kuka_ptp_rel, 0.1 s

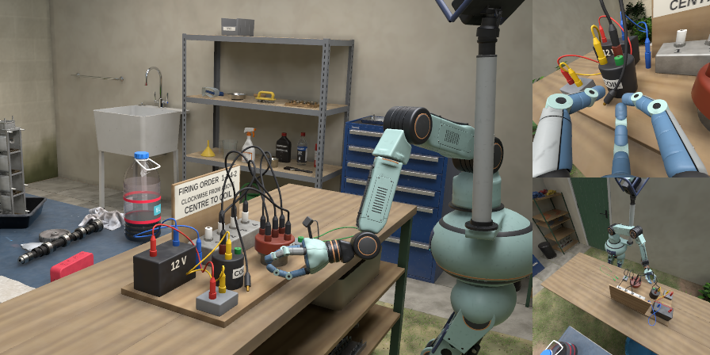R joints -69 64 91 42 -63 114, 375 625 917, 83 52 -21, 26 -70 -67, 20, tips 0 -34 146, 8 5 147, -8 5 146. Torso joints 311. Base. Camera -285 1874 1491, 47 -85 -24, -87 -49 3

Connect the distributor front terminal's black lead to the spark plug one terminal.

PTP_REL {A1 0.16, A2 0.61, A3 -1.07, A4 0.24, A5 0.29, A6 -0.21}
GRIP(19.4)
